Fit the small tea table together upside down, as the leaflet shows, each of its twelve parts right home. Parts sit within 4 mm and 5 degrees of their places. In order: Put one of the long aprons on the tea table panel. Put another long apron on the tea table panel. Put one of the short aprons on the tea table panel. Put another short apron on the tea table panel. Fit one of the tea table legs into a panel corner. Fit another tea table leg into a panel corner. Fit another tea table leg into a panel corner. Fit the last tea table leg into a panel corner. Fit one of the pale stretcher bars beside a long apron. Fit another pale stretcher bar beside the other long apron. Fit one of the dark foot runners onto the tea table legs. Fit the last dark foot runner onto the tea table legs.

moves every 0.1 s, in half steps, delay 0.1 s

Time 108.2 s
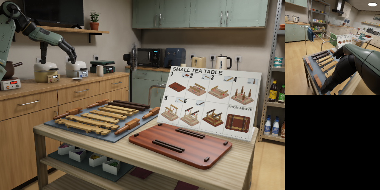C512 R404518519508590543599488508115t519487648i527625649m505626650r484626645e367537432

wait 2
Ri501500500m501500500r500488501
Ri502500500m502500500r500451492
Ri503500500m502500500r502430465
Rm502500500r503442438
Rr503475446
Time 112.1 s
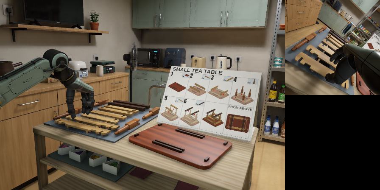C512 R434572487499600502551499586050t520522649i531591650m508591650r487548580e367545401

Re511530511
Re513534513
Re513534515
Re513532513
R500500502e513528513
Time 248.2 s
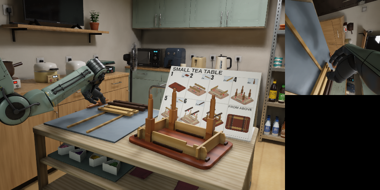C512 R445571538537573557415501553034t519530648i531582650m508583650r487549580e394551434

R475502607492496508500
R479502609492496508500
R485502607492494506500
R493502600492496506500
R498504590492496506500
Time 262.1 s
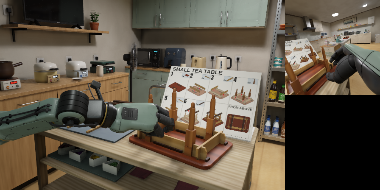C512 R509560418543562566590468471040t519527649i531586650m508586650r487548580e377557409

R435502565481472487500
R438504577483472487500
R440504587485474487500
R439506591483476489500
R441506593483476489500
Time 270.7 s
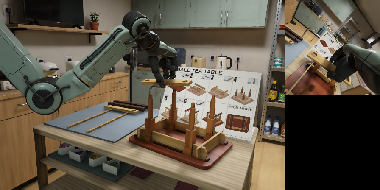C512 R523532464522597514556476579027t520533648i531579649m508579650r487552567e429538420

R514512415485504527500
R508520428487504523500
R504522452489504515500
R501520472492502510500
R500516490
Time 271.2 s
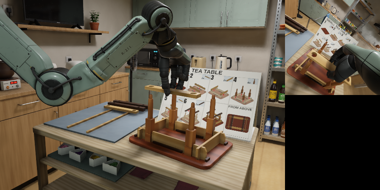C512 R525537445501600502561498579027t520533648i531579649m508579650r487552567e440530414

R500510498
hold
hold
hold
R500502502
R498506502
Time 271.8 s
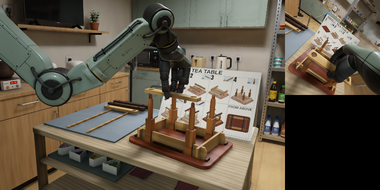C512 R525539444500600500561500579027t520533648i531579649m508579650r487552567e439530414

R498516500
R500524500
R500524500
R500522500
R500522500
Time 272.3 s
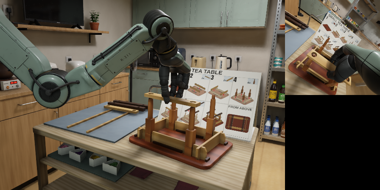C512 R525543444500600500561500579027t520533648i531579649m508579650r487552567e438531414

R498524500
R498532500
R500542500
R500548500
R500550500t500514497
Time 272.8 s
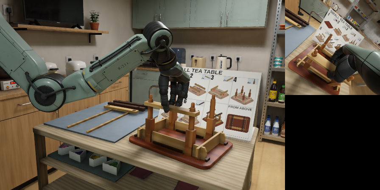C512 R525552444500600500561500579027t520533648i531579649m508579650r487552567e434534413

R500544500
R498538500500500498500
R498524500
R500512500
hold
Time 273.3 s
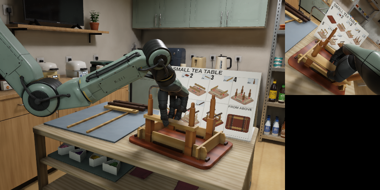C512 R525563444501600500561499579027t519533649i531579649m508579650r487552567e430537413

hold
Rt500511497i499495499m500495498
Rt500504499i500498499m500498499
Rt500499500i500501500m500501500
hold
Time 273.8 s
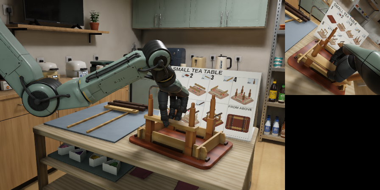C512 R525563444501600500561499579028t519532648i531580649m508579650r487552567e430537413

Rt500499500i500501500m500501500
Rt500499500i500501500m500501500
Rt500497500i500503500m500503500
Rt500494500i500506500m500506500r500499504
Rt500495500i500505500r500498506
Ri500502500r500499506
Rt501500500r500499506
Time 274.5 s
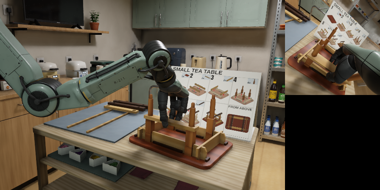C512 R525564444501600500561499579041t519526649i531586650m508586650r487550571e430537413

Rr500499506
hold
Rr500499503
Ri500501500
R500498500
R500490500
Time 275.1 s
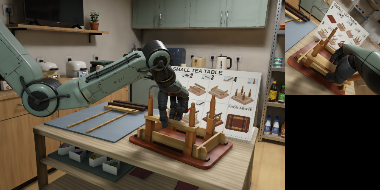C512 R525564444501600500561499579042t520526649i531586650m508587650r487548579e430537413

R500480502
R499466512502500498500
R499452526504500492500t500501500i500499500m500499500
R498442546507498486500t500502500i499500500
R495442566511498483500t500506499i500498500m500497499r500500497
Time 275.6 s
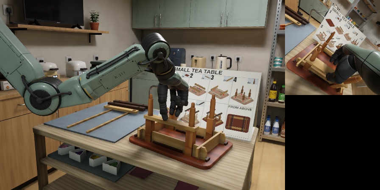C512 R525555448505600503561495579041t520526649i531587650m508586650r487548580e431537415

R492446582515498479500t499500500i500501500m500499500r499500500
R490454590515496475500t500498500i500499500r500500501
R481466593515496475500m500501500
R473474595517496475500m500501500
R469482599517496475500
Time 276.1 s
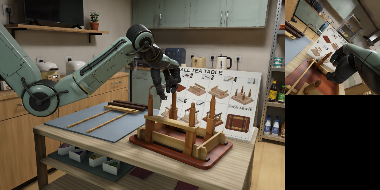C512 R523542469524596515556474579040t519527648i530586650m508585650r487548580e425540421

R465490598515496475500
R461498598513496477500
R459502596513498479500
R457506596513498481500
R455508596513496483500
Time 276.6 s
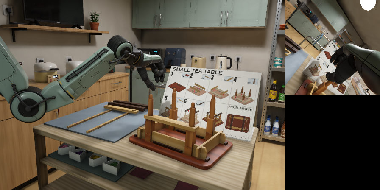C512 R514539497543586528545452575040t519526648i530585650m508586650r487548580e410547427

R455512596
R455516596500498498500
R455516596494496508500
R455518596489496515500
R453522592487496519500
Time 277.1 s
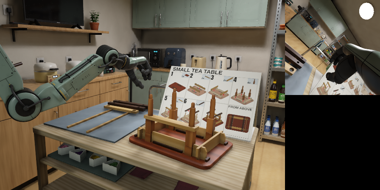C512 R501542524547583532541448575040t519526648i530585650m508586650r487548580e403548435

R452526588485496523500
R450534584483496525500
R448542578481496527500
R447552565481496529500
R448560549481496529500
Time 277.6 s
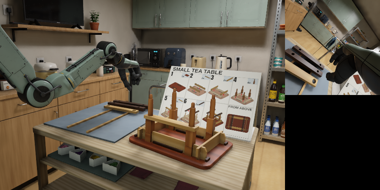C512 R486552547526595518547471583040t519526648i530585650m508586650r487548580e407541451

R450570532481496527500
R457572518483496525500
R468566508487496519500
R480554505493498512500
R490536502
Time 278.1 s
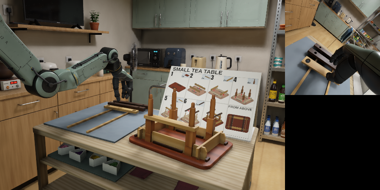C512 R472571554502600501548498588040t519526648i530585650m508586650r487548580e409536460

R496518500500500502500
R500506500
hold
hold
R500500498
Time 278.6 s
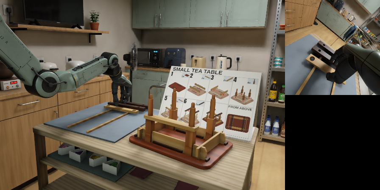C512 R471576555500600500548500588040t519526648i530585650m508586650r487548580e409536460

R500502498
R500510498
R500520498498500498500
R498524498
R496522496
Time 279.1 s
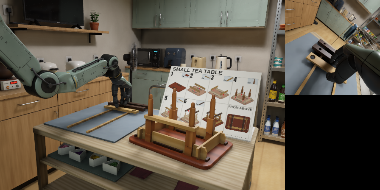C512 R471579554500600499548501588040t519526648i530585650m508586650r487548580e408536459

R495512488
R491504484
R489502481
R491504484
R496512494
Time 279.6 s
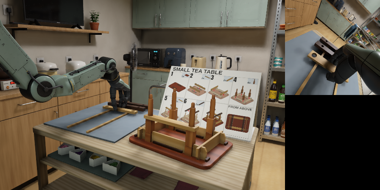C512 R469581550501600500548500588040t519526648i530585650m508586650r487548580e406539456

R500518502
R502522504i501500501
R502518504
R502504504
hold
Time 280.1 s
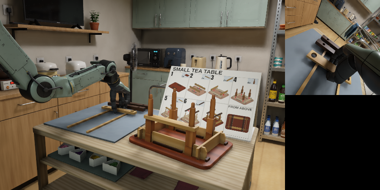C512 R469585551500600499548500588040t519526648i531586650m508586650r487548580e406539456

hold
Rt500503500i499494499m500497500
Rt500506500i499493499m500493500
Rt500509500i500494499m500495500
Rt500503500i500496500m500495500
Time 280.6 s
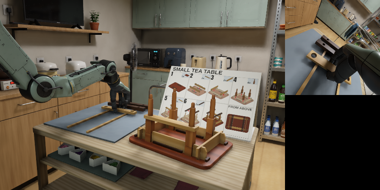C512 R469585551500600499548500588031t520530648i531580650m508581650r487548580e406539456

Rt500500499i500499500m500499500
Rt501505498i499497499m500496498r500500498
Rt501513497i499495498m500495497r500500496
Rt501514497i499494498m500494498
R500498500r500500496
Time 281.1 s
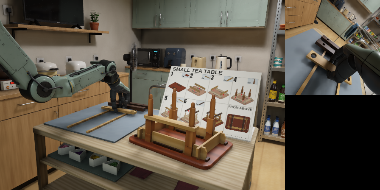C512 R469585551500600499548500588028t520532648i530579649m508579649r487548577e406539456

R500494500t501513497r500500497
R500484500i499493499r500500497
R500474500r500501497
R500468500
R500472500r500501497
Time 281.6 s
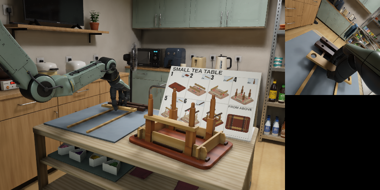C512 R469581551501600499548500588027t520532648i530579650m508579649r487549572e406539456

R500480500
Rr500501497
hold
hold
R508490500504500496500r499501499
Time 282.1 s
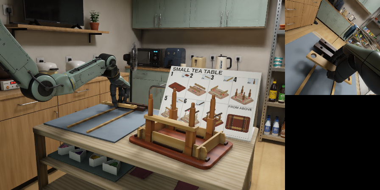C512 R469578551501600499548500588027t520532648i530579650m508579649r487550568e406539457

R520478501508500492500
R536462502513502485500
R552448501517504479500
R565440491521504475500
R571440479521504473500
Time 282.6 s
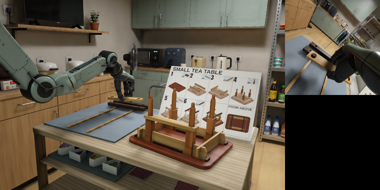C512 R480568552514598511549484586027t520532648i530579650m508579649r486551567e407539455

R574442468521506471500
R576444456521506473500
R577450446521504475500
R575454440519504477500
R573458438517504479500
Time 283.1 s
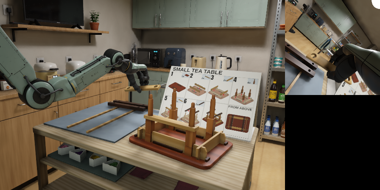C512 R502552541538588529545455578027t520532648i530578650m508579649r486551567e409542446

R573460434515504481500
R573460432511504489500
R574460430504504498500
R576462428496504508500
R576462428489504517500
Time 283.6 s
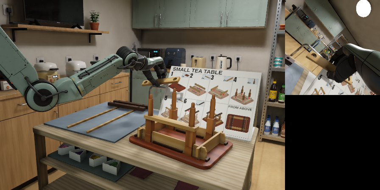C512 R523541523547581535542444571027t520532648i530578650m508579649r486551567e416542438

R572464425485504523500
R570468421485504525500
R566472417483506525500
R560478413483506527500
R552488410480504531500
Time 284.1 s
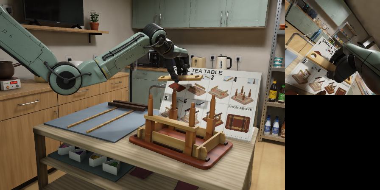C512 R542533501528593521555466576027t520532648i530578650m508579649r486551567e437527437

R542498412480504531500
R530508417483506527500
R520518427485506525500
R510522450487504517500
R507522472492502510500
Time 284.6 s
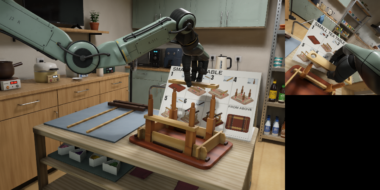C512 R551535478503600505564494577027t520532648i530578650m508579649r486551567e454509431

R503516488
R500510496
hold
hold
hold
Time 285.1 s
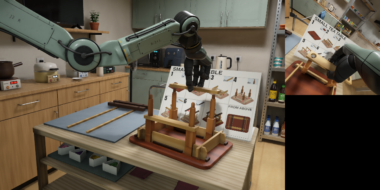C512 R551539476500600502565498576027t520532648i530578650m508579649r486551567e455508430

R500504502
R498508502
R498518500
R498526500
R498526500
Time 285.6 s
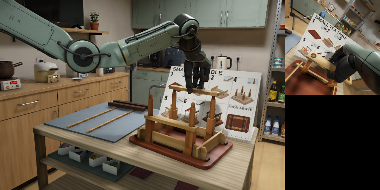C512 R551542476500600502565498576027t520532648i530578650m508579649r486551567e455508430

R500524500
R500532500
R498542500
R500550500
R500554500
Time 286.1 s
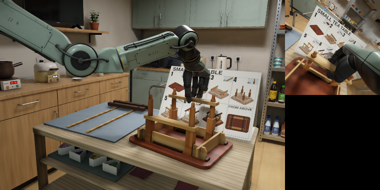C512 R551551476500600502565498576027t520532648i530578650m508579649r486551567e453511429

R500552500
R498546500
R498530500
R500514500
R500504500
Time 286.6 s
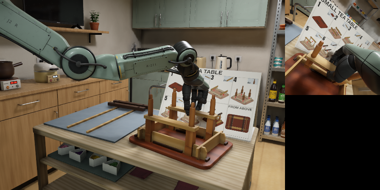C512 R551563476500600502564498576027t520532648i530578650m508579649r486551567e451513429

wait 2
Rt500506499i500496499m500497499
Rt500499500i500499500m500499500
Ri500501500m500501500
hold
Rt500500499i500502500m500502500
Rt500499500
Rt500495500i500505500m500506500r500500501
Rt500495501i500506500r500498506
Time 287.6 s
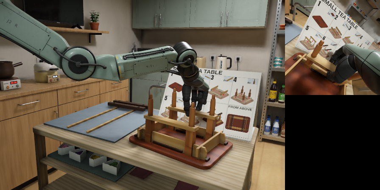C512 R551564476500600502565498576032t520530648i530581650m508581650r486551567e451514429

Rr501497508
Rr501497508
Rr500499506
Rr500500504
hold
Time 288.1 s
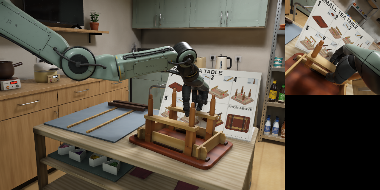C512 R551564476500600502565498576043t519525649i530587650m508587650r487548577e451514429

hold
R500490500r500500501
R500480502
R496460504502500496500
R490442509506498490500t500502500i500498500m500499500
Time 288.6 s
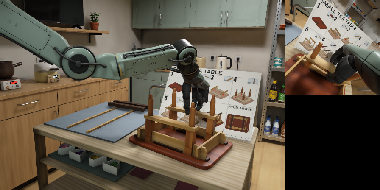C512 R551560476501600503565498576043t519525649i530587650m508587650r487548580e451513429

R481432517511498485500t500501500i500499500m499500500
R475430523513498481500t500505499i500497499m500498499r500500499
R468428530515496477500t500502500i500498500m500498500r500501500
R464428538517496473500i500499500m501500500r500501500
R456438548519496471500t500506500i500497500m500498500r500500498
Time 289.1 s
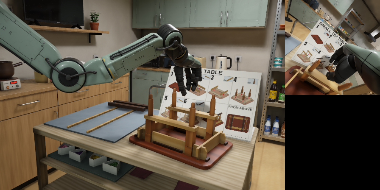C512 R545541482519597515560476576037t520529648i530584650m508585649r487549579e444523429

R449450556521496471500t500501500i500499500m500499500r500499500
R447464559521496471500t500502500i500499500
R443472565519494471500t500498500m500499500r500500501
R438482571520494469500
R436492575519496471500
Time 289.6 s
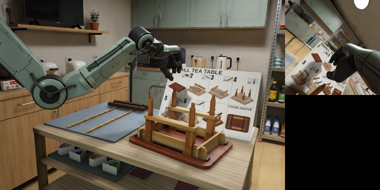C512 R530528501546581535545444570034t519530648i530582650m508583649r487548579e424540430

R434500579519496473500
R432506581517496475500
R432512583511496483500
R434514585502496494500
R438518585494496506500
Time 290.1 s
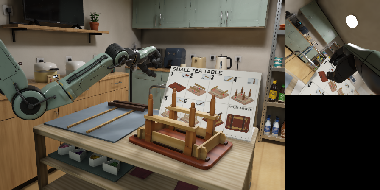C512 R514528521558567546532430564034t519530648i530582650m508583649r487548579e409547433

R440520585485496517500
R442524583481496525500
R444528579479496527500
R446536575477496527500
R450542572477496527500
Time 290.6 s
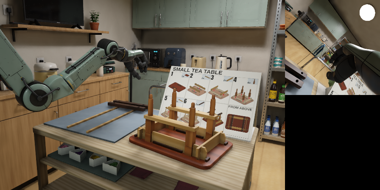C512 R496536543543584535541448575034t519530648i530582650m508583649r487548579e407544444

R455550568479496527500
R459556564479496527500
R463566556477496529500
R470578549477496529500
R476584541479496525500
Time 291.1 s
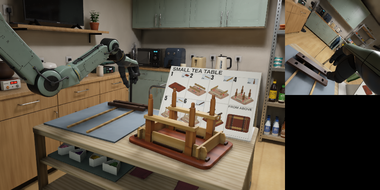C512 R483553560518597515548478585034t519530648i530582650m508583649r487548579e411535460

R478586535481496523500
R483576527487498519500
R489562517491498512500
R496542508496498506500
R500522502
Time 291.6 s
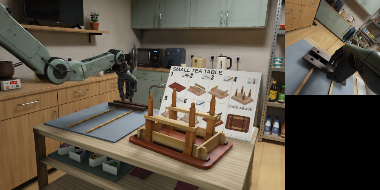C512 R478574567500600500547500588034t519530648i530582650m508583649r487548579e415525470

R502510500
hold
hold
R500510498
R498518498
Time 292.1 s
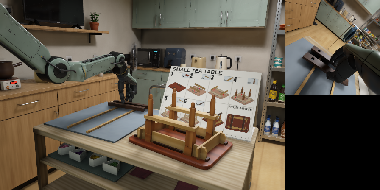C512 R478576567500600500547500588034t519530648i530582650m508583649r487548579e415525470

R498522498500502500500
R498520498
R496516494
R493508488
R493502486
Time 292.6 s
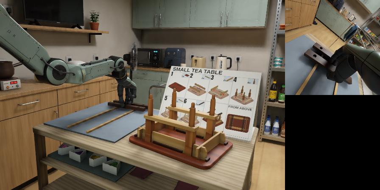C512 R477581566500600500548500588034t519530648i530582650m508583649r487548579e415526469

R493502486
R494508492
R500514498
R502514502
R502510502
